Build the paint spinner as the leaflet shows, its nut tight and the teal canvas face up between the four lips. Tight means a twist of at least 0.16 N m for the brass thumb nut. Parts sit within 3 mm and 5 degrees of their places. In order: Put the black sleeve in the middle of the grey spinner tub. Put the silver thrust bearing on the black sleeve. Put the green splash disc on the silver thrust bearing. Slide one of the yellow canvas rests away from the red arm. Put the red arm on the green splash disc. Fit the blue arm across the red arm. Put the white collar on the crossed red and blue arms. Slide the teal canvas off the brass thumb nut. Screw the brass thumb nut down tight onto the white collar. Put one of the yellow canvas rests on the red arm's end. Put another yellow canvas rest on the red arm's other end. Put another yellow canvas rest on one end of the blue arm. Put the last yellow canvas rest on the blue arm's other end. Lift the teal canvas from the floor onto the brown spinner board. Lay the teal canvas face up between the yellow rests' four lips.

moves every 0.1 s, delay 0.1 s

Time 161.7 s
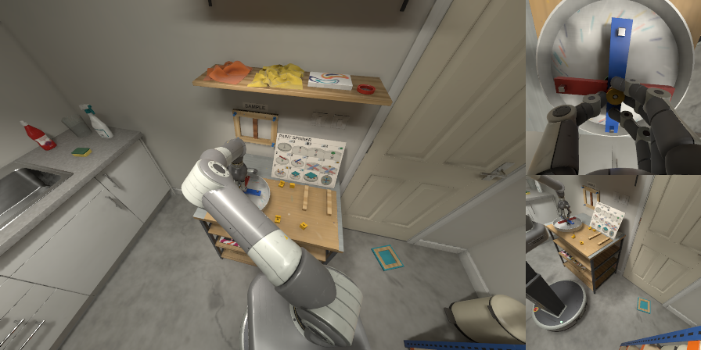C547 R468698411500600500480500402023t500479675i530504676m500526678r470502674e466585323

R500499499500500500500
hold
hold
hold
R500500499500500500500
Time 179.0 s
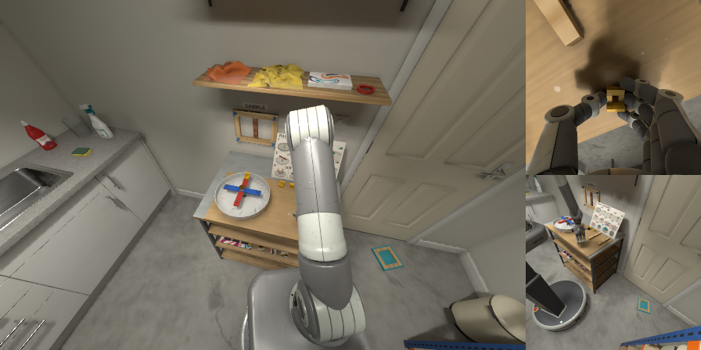C547 R556720362500600500571500429025t500478674i530519676m500526678r470519676e528558341

Ri500498500r500499500
R501496500
R501489500
R496482501500499500500t500508497i500499500m500488497r500498500
R489477503500498500500
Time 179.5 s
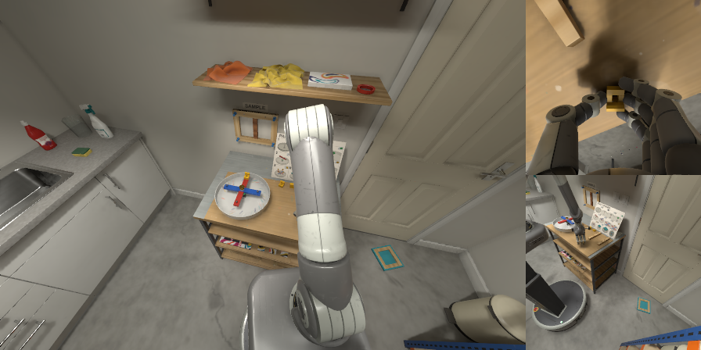C547 R556717362500600500571500429025t500478675i530517677m500526678r470517676e526556340

R478478506499496499500
R464484510499494499500
R454488513499492499500
R451489514499492499500
R451488514499492499500
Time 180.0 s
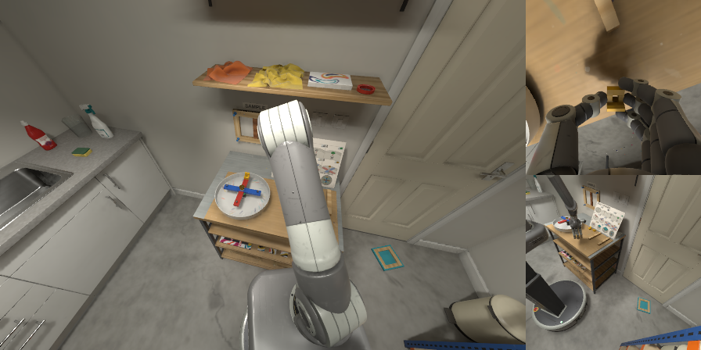C547 R541707366501600499577499436025t500478675i530516676m500527679r470516676e510551330

R450488514499491499500
R450488514499491499500
R450488514499492499500
R450488514499492499500
R451489514500491499500
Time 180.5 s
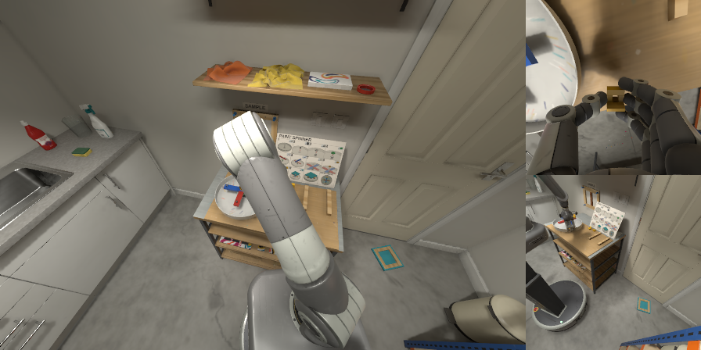C547 R513700374504600498586495449025t500478675i530516676m500527679r470516676e491552319

R450489514500491500500
R450488514500492500500t500508498i500499500m500486496
R451488514500492499500
R451488514499492499500
R451490514499492499500
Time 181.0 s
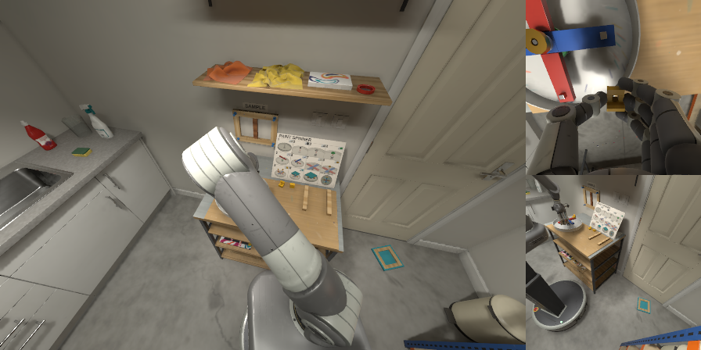C547 R485694382507600498593493464025t500478675i530516676m500526679r470516676e479556312

R454493513500492499500
R465500510500494500500
R479507506500496501500
R492509503
R498505501
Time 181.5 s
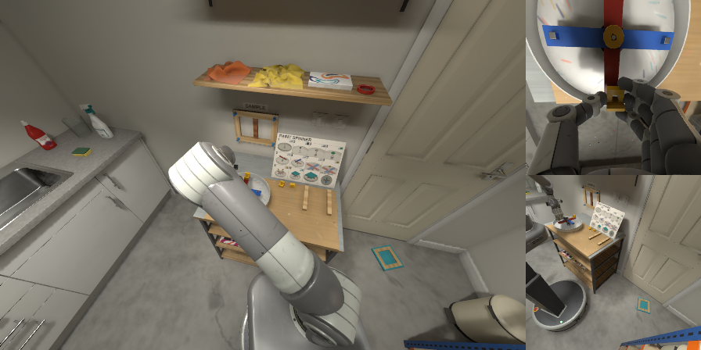C547 R464692388509600498597491476025t500478675i530516676m500526679r470516676e472563312

hold
hold
hold
hold
R500501499501502503500
R501504499501504507500
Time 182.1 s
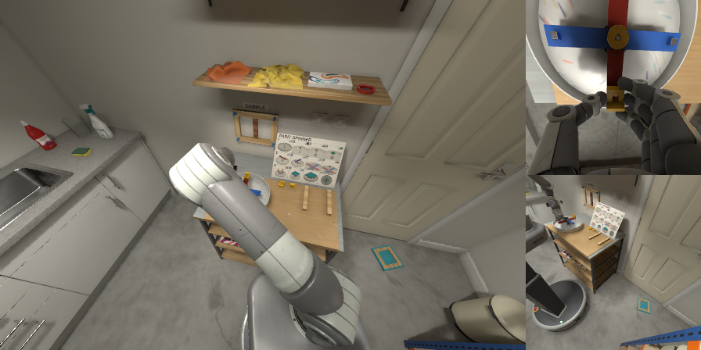C547 R463693388508600498597492476025t500478675i530516676m500526679r470516676e471564312

R502507500501503506500
R502510501
R500510499500500501500
R500506500
R501502500
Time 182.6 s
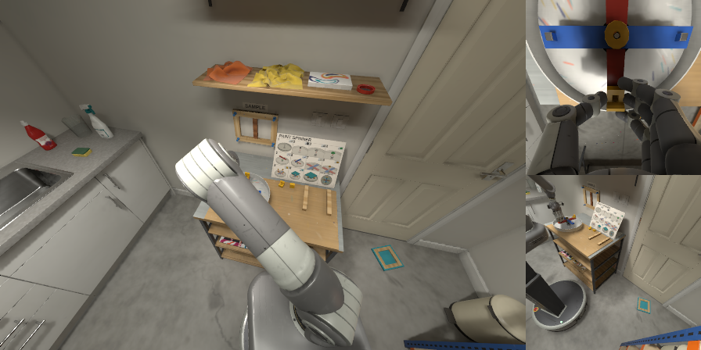C547 R464698388500600499596499472025t500478675i530516676m500526679r470516676e474563315

hold
hold
hold
R500500500
hold
Rt500506498m500489497r500499500
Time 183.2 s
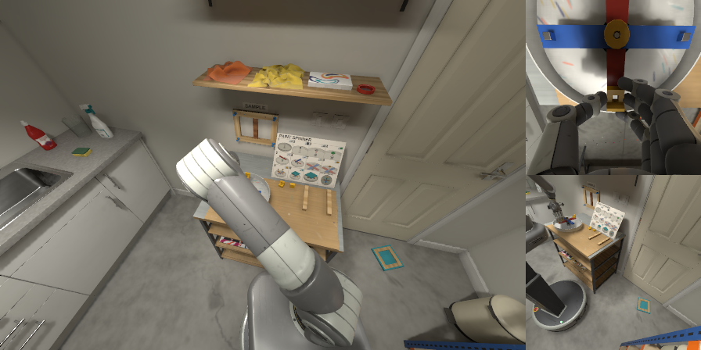C547 R463698388500600499596500472025t500478675i530516676m500526679r470516676e474564315

Rt500502499m500496499r500499500
Rt500499500i500501500m500501500r500501500
Rt500498500i500503500m500502500r500503500
Rt500497500i500504500m500503500r500505500
Rt500496500i500505500m500504500r500505500
Rt500492500i500511501m500507499r500511501
Ri500510501m500503499r500510501
Ri500508501m500499499r500508501
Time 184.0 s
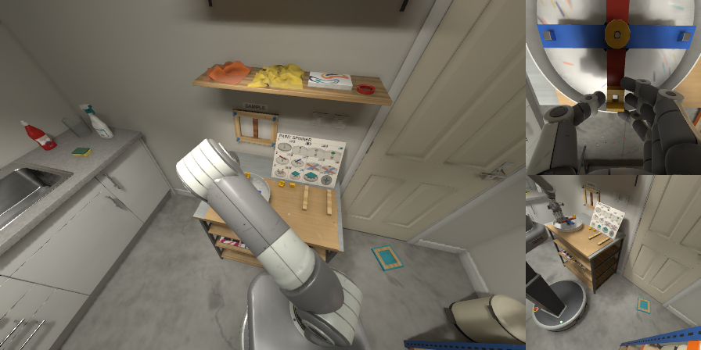C547 R463698388500600499596500472035t500473675i530522677m500532679r470522677e474564315

Rt500497500i500504501m500497500r500504501
hold
Rr500502500
Ri500501500r500501500
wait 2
R500493500
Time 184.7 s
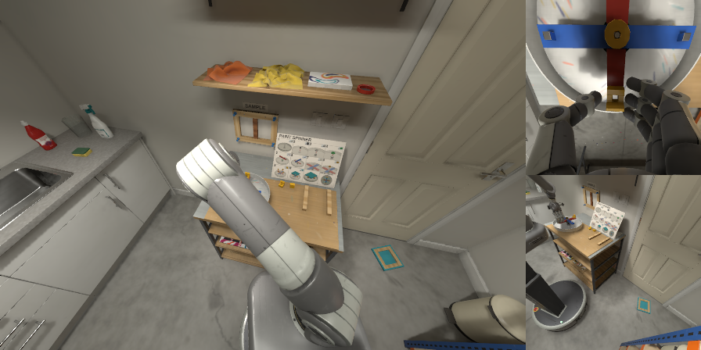C547 R463698388500600499596500472040t500468676i530530678m500531678r470530678e474564315

R502485501500501500500
R508477504500504500500
R517475509500508500500
R528485515500513500500
R538497520500518500500
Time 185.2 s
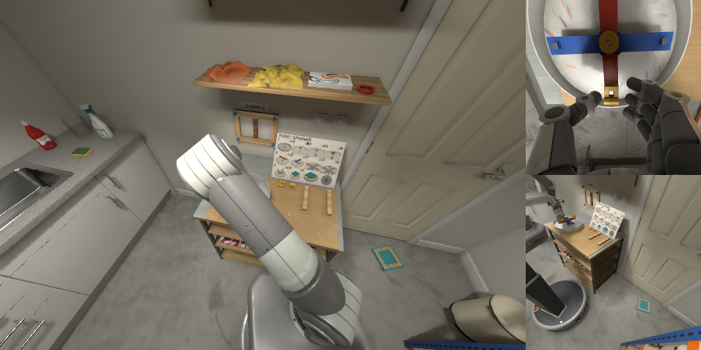C547 R467689390500600500594500466040t500468676i530530678m500531678r470530678e477559313

R543505523499521500500
R545509525500521500500
R546510525500521500500
R546510524500522500500
R546509525501522500500
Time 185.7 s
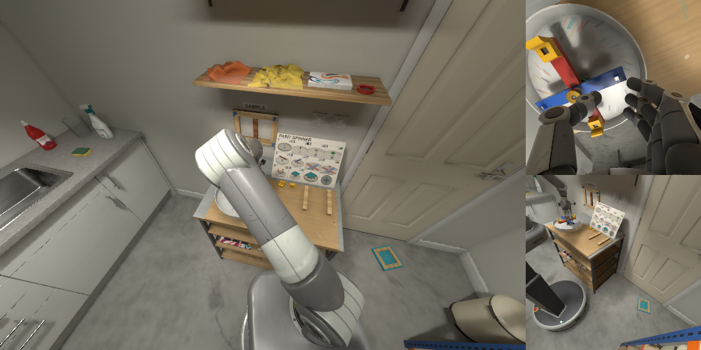C547 R490692402500600499575500433040t500468676i530530678m500531678r470530678e482564324

R546509524501522499500
R545510524501522499500
R546510525501522500500
R546509525500522500500
R546509524500521500500
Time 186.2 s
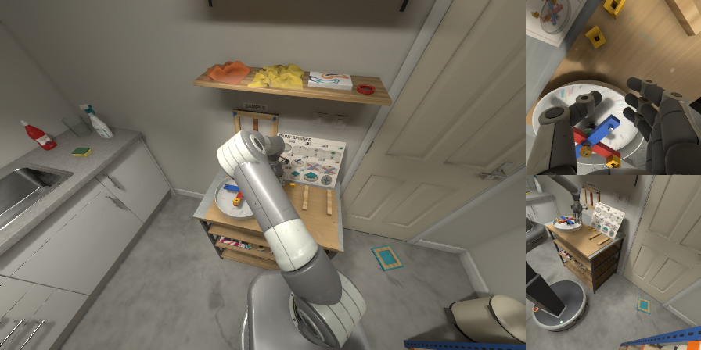C547 R516697416500600500540500408040t500468676i530530678m500531678r470530678e489574338

R545510524501521500500
R545510524501521499500
R544512523501521499500
R539514521501519500500
R526516514501512500500
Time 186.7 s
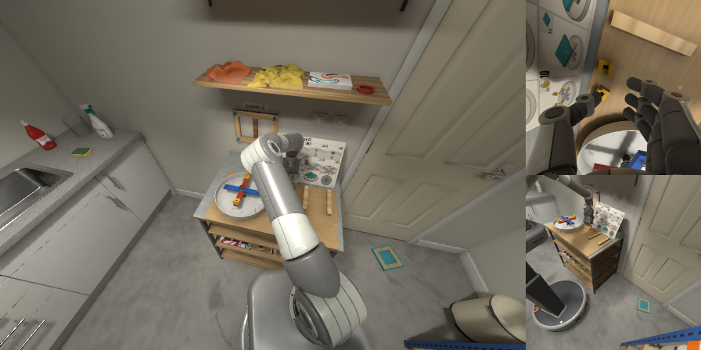C547 R541703429500600499499499400040t500468676i530530678m500531678r470530678e501588351

R513515507501506500500
R503509502
hold
R500500500
hold
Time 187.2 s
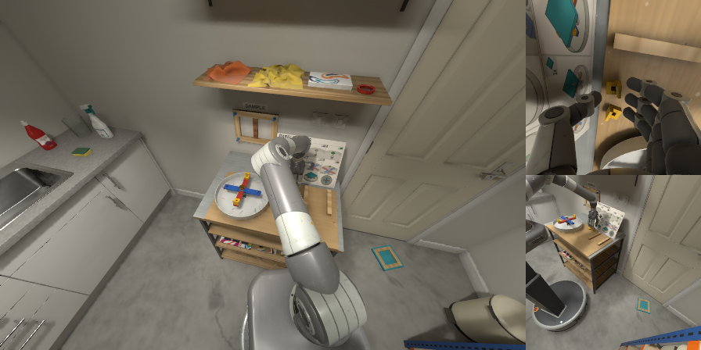C547 R548709434500600500487500401040t500468676i530530678m500531678r470530678e507596355

hold
hold
R500505499
R500512499
R500519499
R500523500
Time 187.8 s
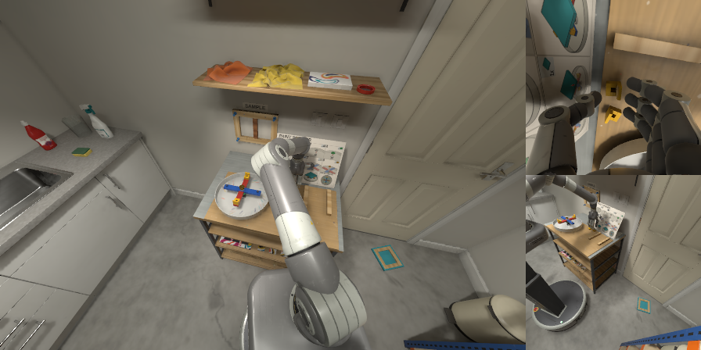C547 R548711434500600500487500401040t500468676i530530678m500531678r470530678e507597356

R500519500
R500512500
R500505500
hold
hold
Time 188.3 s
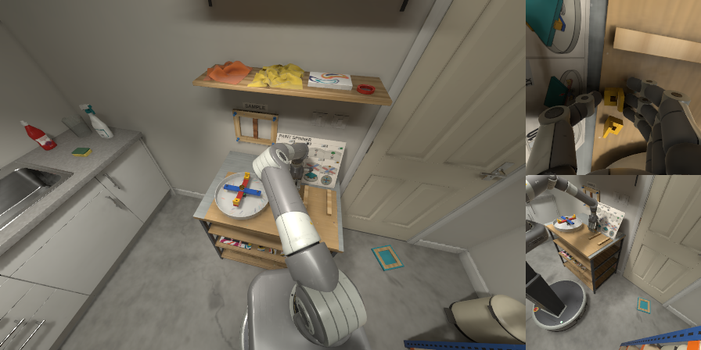C547 R548720433500600500487500401040t500468676i530530678m500531678r470530678e508602357

Rt500504500i500496500m500496500r500496500
Rt500511500i500489500m500489500r500489500
Rt500503500i500499500m500498500r500499500
Rt500507498i500497499m500496499r500497499
Rt500509497i500497499m500495498r500497499
Rt500510497i500495499m500493498r500495499
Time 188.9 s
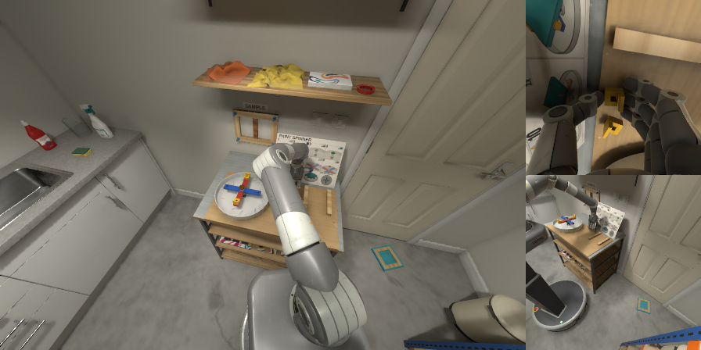C547 R548720433500600500487500401030t500473676i530525678m500526678r470525678e508602357

Ri500495499m500492498r500495499
Rt500508498i500496499m500490498
Rr500497500
Rr500498500
Rt500508498i500498500m500489497
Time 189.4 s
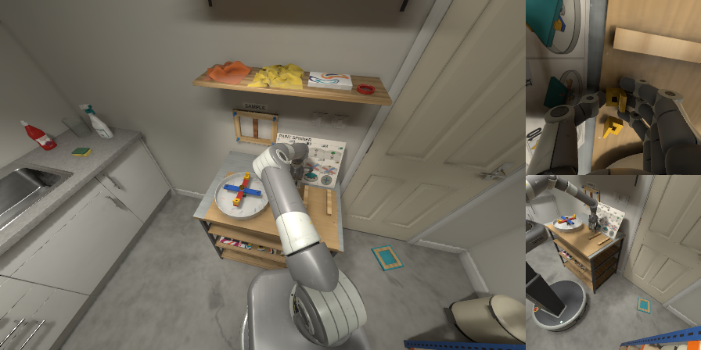C547 R548720433500600500487500401027t500477675i530519676m500527678r470519677e508602357

R500499500m500488497r500499500
R500494500
R499487499500499500500
R495479497500497500500
R489474495500493500500
R478477490499484500500
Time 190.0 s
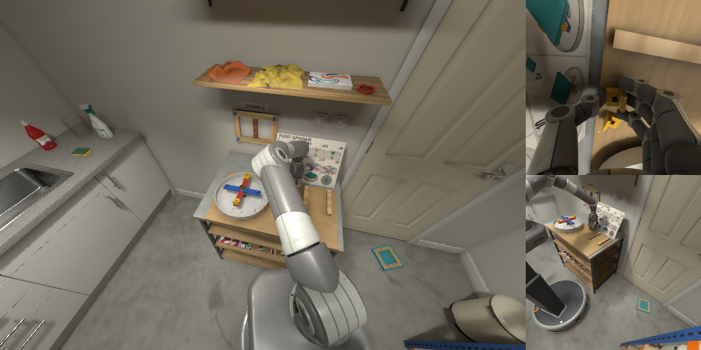C547 R547714433500600500489500401027t500477675i530517676m500527679r470518677e506598356

R467482484498475500500
R461484481498471499500
R459483480498470499500
R458483479497469499500
R459483480498469499500t500508498i500499500m500486497r500499500
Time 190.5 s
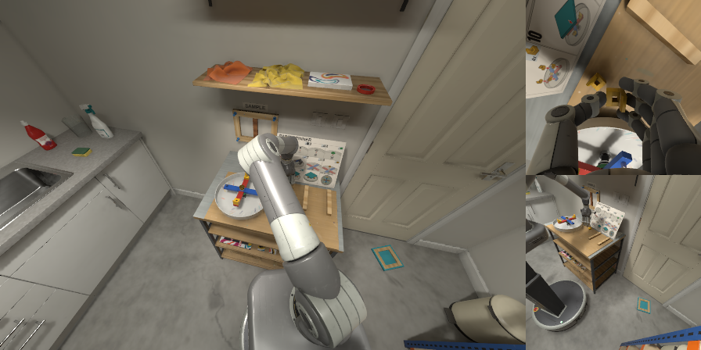C547 R530704424501600499534498406027t500477675i530517676m500527679r470518677e497583347

R458484480498469499500
R458483479498469499500
R458483479498469499500
R459484480498470499500t500509497i500499500m500486496r500499500
R462488481499472498500
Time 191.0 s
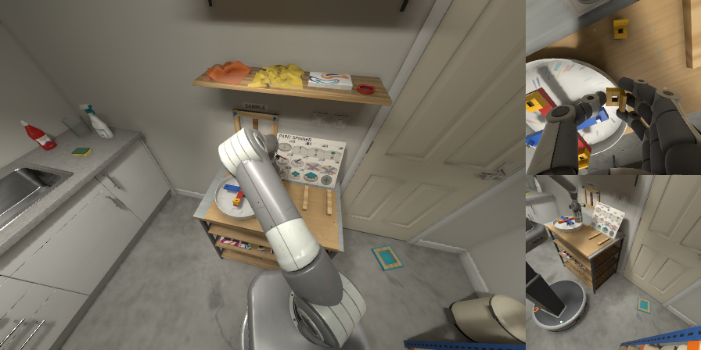C547 R507694413505600498581495442027t500477675i530516676m500527679r470517677e489569334

R468494484499476498500
R478502490499484499500
R490508495499492500500
R497507498
hold
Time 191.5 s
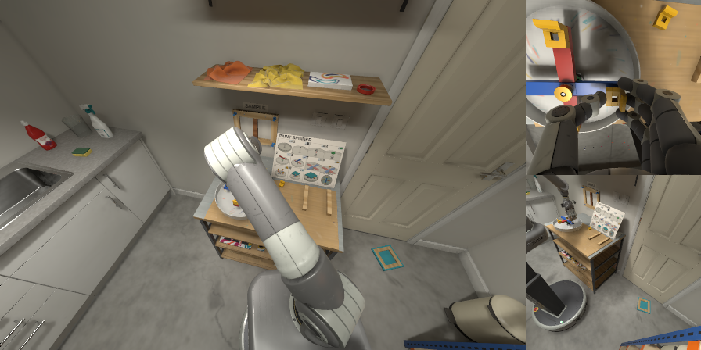C547 R492693405508600499597492477027t500477675i530516676m500527679r470516677e484565327

R500500500
hold
Rt500508498
hold
hold
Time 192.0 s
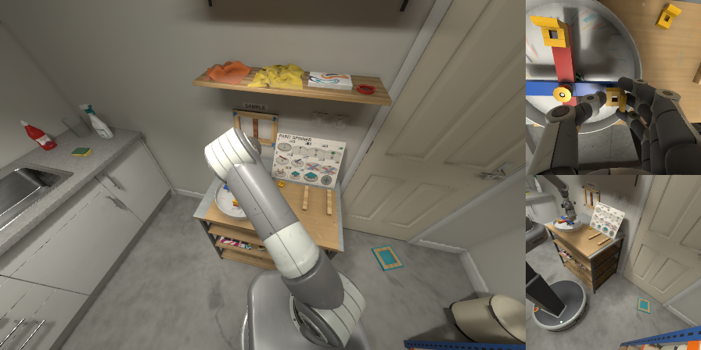C547 R492693405508600498597492477027t500477675i530516676m500527679r470516677e484565327

R501503500499500501500
R501507500498499502500
R501508501t500507498i500501500m500487496
R501508501r500501500
R500506500
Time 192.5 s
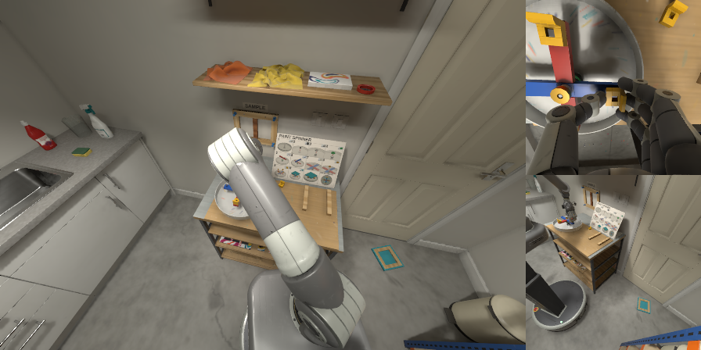C547 R492696405506600497597493478027t500477676i530516676m500527679r470516677e485567329

R500505499
hold
R500501500
hold
hold
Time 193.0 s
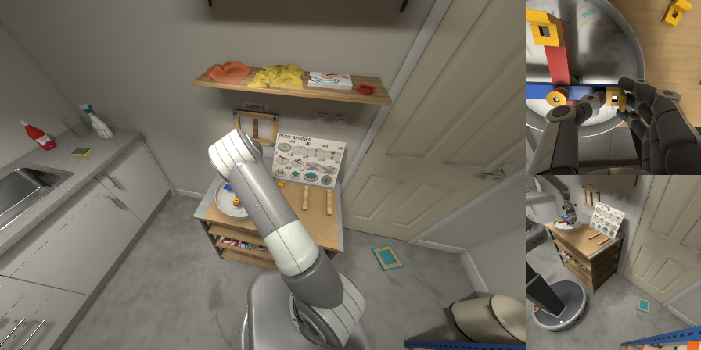C547 R492698405506600497597493478027t500477676i530517676m500527679r470517677e485568330

R500500500499500500500t500504499m500493498
Rt500499500m500499500
Rt500498500i500502500m500501500r500502500
Rt500497500i500503500m500503500r500503500
Rt500496500i500505500m500504500r500505500
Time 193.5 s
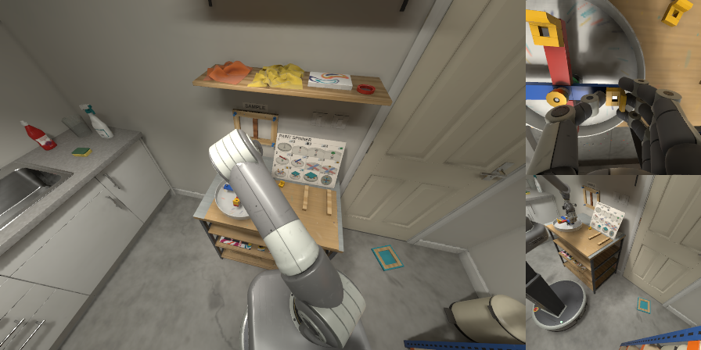C547 R492698405506600496597493478030t500475676i530517676m500529680r470518677e485568330

Rt500492500i500510501m500507499r500510501
Rt500491500i500510501m500503499r500509501
Rt500491500i500508501m500499499r500508501
hold
hold
